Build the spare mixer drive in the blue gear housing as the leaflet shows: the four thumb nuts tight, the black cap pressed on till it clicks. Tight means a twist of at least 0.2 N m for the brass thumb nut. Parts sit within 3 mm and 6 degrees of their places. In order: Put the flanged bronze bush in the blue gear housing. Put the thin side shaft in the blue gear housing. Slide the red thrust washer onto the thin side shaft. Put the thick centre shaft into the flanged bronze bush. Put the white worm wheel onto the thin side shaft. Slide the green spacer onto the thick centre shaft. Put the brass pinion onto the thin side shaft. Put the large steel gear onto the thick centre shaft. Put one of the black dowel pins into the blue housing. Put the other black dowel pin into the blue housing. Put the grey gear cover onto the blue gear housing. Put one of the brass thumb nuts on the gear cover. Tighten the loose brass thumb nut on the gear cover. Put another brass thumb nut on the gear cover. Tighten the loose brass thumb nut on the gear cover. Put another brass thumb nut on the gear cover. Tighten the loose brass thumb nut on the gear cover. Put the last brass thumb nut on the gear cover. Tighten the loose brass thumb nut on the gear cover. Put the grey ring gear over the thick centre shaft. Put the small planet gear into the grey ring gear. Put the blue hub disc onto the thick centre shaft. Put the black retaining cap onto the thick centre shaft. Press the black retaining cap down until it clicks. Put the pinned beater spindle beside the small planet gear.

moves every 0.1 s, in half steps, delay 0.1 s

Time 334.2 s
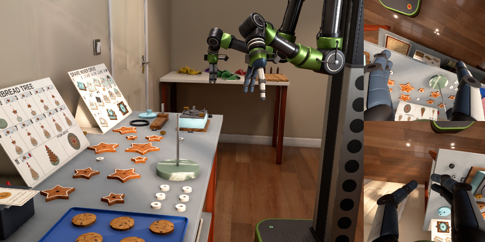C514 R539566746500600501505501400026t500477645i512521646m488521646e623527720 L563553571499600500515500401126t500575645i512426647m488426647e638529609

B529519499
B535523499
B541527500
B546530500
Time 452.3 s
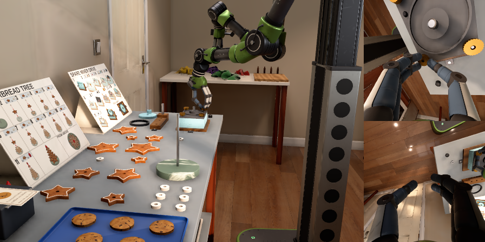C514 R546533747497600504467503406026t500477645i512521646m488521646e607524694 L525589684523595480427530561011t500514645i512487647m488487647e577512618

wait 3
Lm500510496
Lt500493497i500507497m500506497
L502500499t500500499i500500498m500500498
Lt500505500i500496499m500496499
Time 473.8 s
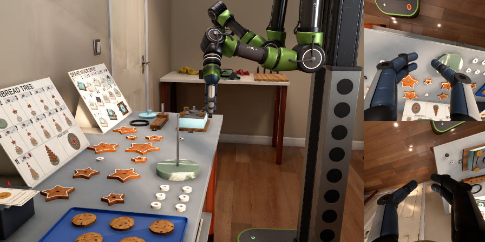C514 R546533747497600504467503406026t500477645i512521646m488521646e607524694 L524566560500600500494500400027t500522646i512479646m488479646e611524583

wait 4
L500500500
hold
hold
hold
R503500500
R503508500e500508500 L503506500e497508500
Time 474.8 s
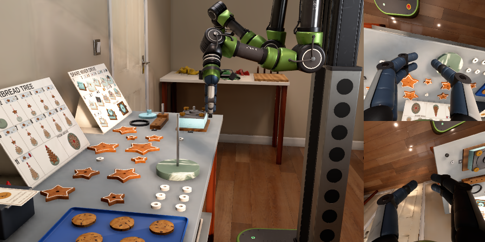C514 R546533747497600504467503406026t500477645i512521646m488521646e607524694 L524566560500600500494500400027t500522646i512479646m488479646e610524583

R503520500e500522500 L503520500e497522500
R502538499e500538500 L503538500e497538500
R502554499e502548499 L502554499e500548500
R502566499e506554498 L502564499e500554500
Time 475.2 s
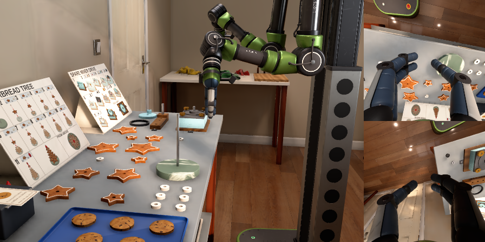C514 R546537747497600504467503406026t500477645i512521646m488521646e607526694 L524570560500600500494500400027t500522646i512479646m488479646e610526583

R503564500e504556499 L502564499e500556500
R503560500e502556499 L503562500e500556500
R503556500e500556500 L503556500e500556500
R503552500e498556501 L503554500e497556500
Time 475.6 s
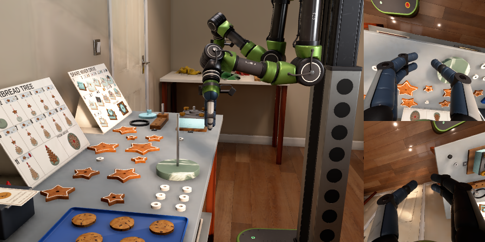C514 R546548747497600504467503406026t500477645i512521646m488521646e608535694 L524581560500600500494500400027t500522646i512479646m488479646e611535583

R502552499e498556501 L503552500e497556500
R502552499e498556501 L502554499e497556500
R502554499e498556501 L502554499e497556500
R503550500e496556501 L502550499e497556500
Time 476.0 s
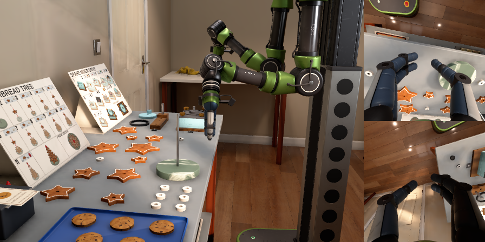C514 R546557747497600504467503406026t500477645i512521646m488521646e608544694 L524589560500600500494500400027t500522646i512479646m488479646e611544583

R503538500e493552504 L503538500e497552500
R503522500
hold
hold
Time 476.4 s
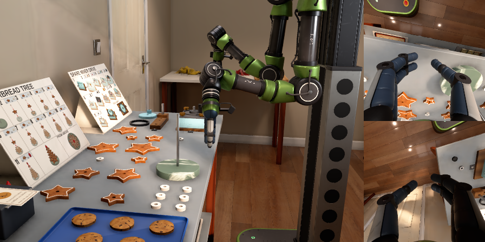C514 R546563747497600504467503406026t500477645i512521646m488521646e607553694 L524595560500600500494500400027t500522646i512479646m488479646e610552583

hold
R495492494501498502500t500496500i500505500m500505500
R485484486504494502500t500487500i500513500m500513500
R462480472505488503500t500479500i500521500m500521500
R442480458507482505500t500475500i500525500m500525500
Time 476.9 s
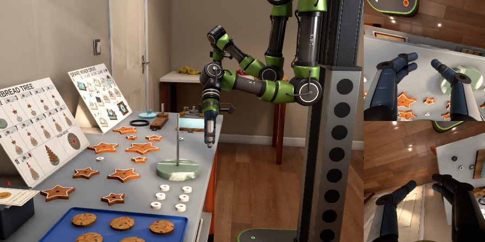C514 R545562746497600505468503405036t500473645i512526646m488526647e607553695 L524595560500600500494500400027t500522646i512479646m488479646e610553583

R417484442505474503500t500474500i500527500m500527500
R399490427503470503500t500479500i500522500m500522500
R384496416498466501500
R374502411495462497500
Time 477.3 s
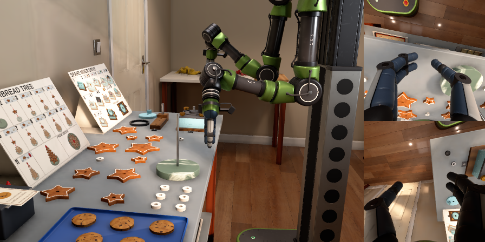C514 R533559738495600508480506402097t500442646i512556647m488556647e601553695 L524595560500600500494500400027t500522646i512479646m488479646e610553583

R370506409492460494500
R366512407492458494500
R367516406493454495500
R369520408495450497500
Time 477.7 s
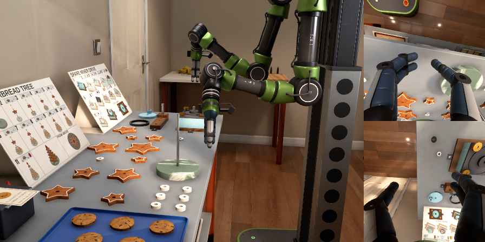C514 R512560724496600504501504400108t500437646i512562647m488562647e588550695 L524595560500600500494500400027t500522646i512479646m488479646e610553583

R370524409497448497500
R370528409497446500500
R372532408497446500500
R373538409497448500500
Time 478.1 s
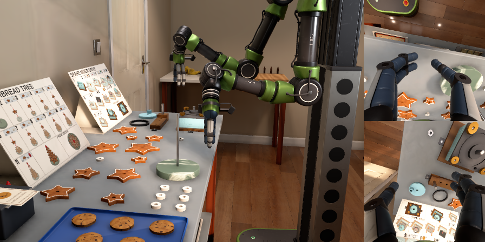C514 R491564709499600501529502404108t500437646i512562647m488562647e575546692 L524595560500600500494500400027t500522646i512479646m488479646e611553583

R374544411498450501500
R375552412498450501500
R378562415498452501500
R384574419498456501500
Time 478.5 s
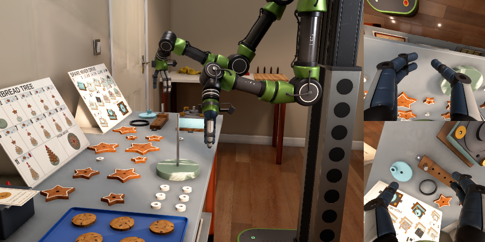C514 R470571694500600501555501417108t500437646i512562647m488562647e563540687 L524595560500600500494500400027t500522646i512479646m488479646e611553583

R398584429498462501500
R417592442498470501500
R445588461498476501500
R469580477498484501500
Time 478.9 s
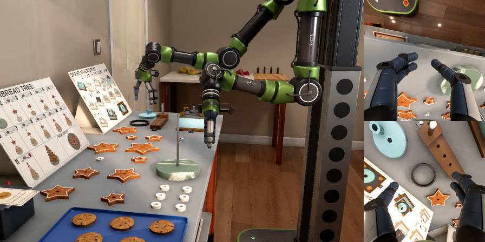C514 R452584682501600501572500431108t500437646i512562647m488562647e550531683 L524596560500600500494500400027t500522646i512479646m488479646e611553583

R486562491
R496546498
R501528502500498503500
R501516502
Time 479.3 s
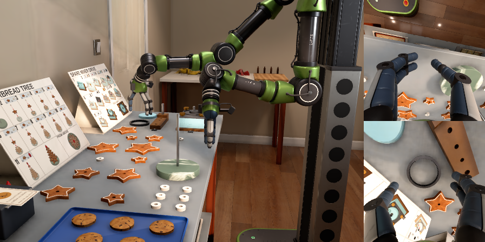C514 R448595678501600500577500436108t500437646i512562647m488562647e546527681 L524596560500600500494500400027t500522646i512479646m488479646e611553583

hold
hold
hold
hold
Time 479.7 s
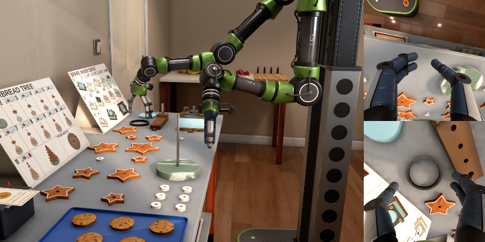C514 R448597678500600500577500437108t500437646i512562647m488562647e546527681 L524596560500600500494500400027t500522646i512479646m488479646e611553583

hold
hold
R504498505
hold
L501500502500498500500
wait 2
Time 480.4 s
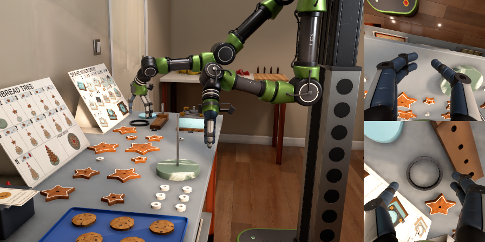C514 R448597679500600500577500437108t500437646i512562647m488562647e546527682 L524596560500600500494500400027t500522646i512479646m488479646e611553583

hold
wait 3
R501506502
R500514500
R500526500
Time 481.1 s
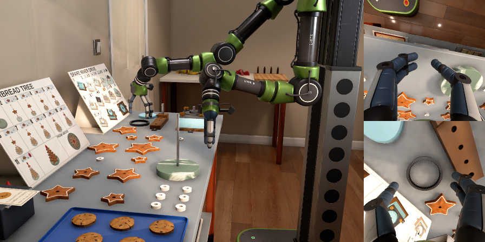C514 R448598679500600500577500437108t500437646i512562647m488562647e546527682 L524596560500600500495500400027t500522646i512479646m488479646e611553583

R500536500
R503540500
R503540500
R504532502
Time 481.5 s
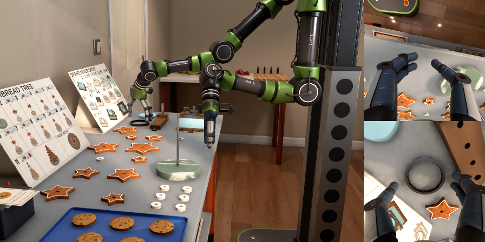C514 R448603679500600500577500437108t500437646i512562647m488562647e544525681 L524596560500600500495500400027t500522646i512479646m488479646e610553583

R503522500
R503512500
R503506500
hold
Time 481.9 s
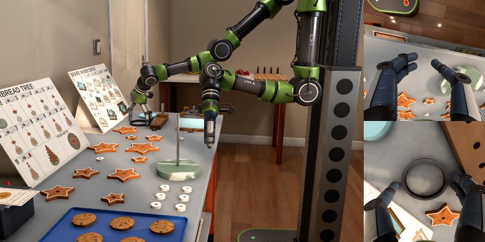C514 R448608679500600500577500437108t500437646i512562647m488562647e542523681 L524596560500600500495500400027t500522646i512479646m488479646e611553583

hold
R504502502500500500500
hold
hold
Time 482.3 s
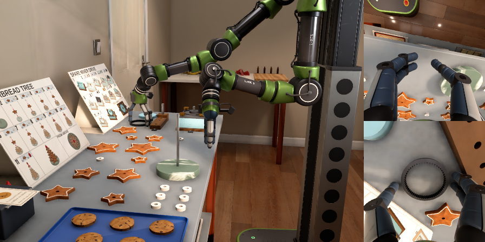C514 R448608679500600500577500437108t500437646i512562647m488562647e542522681 L524596560500600500495500400027t500522646i512479646m488479646e610553583

Rt500503500i500496500m500496500
Rt500504500
Rt500504500i500495500m500495500
Rt500504500i500495500m500495500
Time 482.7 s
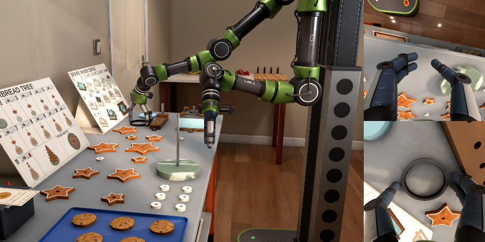C514 R448608679500600500578499437104t500440646i512561646m488561646e541522681 L524596560500600500495500400027t500522646i512479646m488479646e610553583

Rt500504500i500495500m500495500
Rt500504500i500494500m500494500
Rt500505500i500494500m500494500
Rt500505500i500494501m500494501
Rt500505500i500493501m500493501
Rt500501500
Rt500501500i500499500m500498500
Rt500506501i500496501m500496501
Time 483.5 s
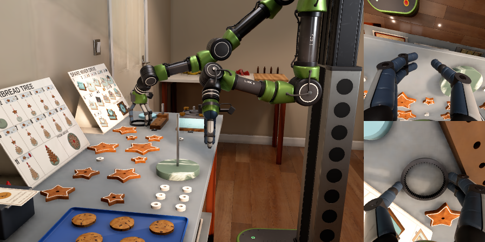C514 R448608679500600500577499437092t500446645i512555646m488555646e541522681 L524596560500600500495500400027t500522646i512479646m488479646e610553583

Rt500511501i500492501m500492501
Rt500513500i500489501m500489501
hold
R504500502i500488501m500489501
R504498502
R504494502
R504488502
R503480500 L503498500
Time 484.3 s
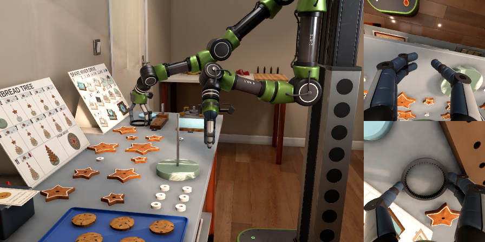C514 R448608679501600500577499437089t500448645i512554647m488554647e542522681 L524596560500600500495500400027t500522646i512479646m488479646e610553583

R503472500
R503468500
R503464500
R503464500
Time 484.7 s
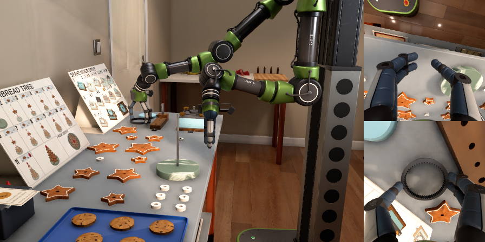C514 R448604679500600500577500437089t500447645i512553647m488554647e544524681 L524596560500600500495500400027t500522646i512479646m488479646e611553583

R503466500
R503474500
R501480502
hold
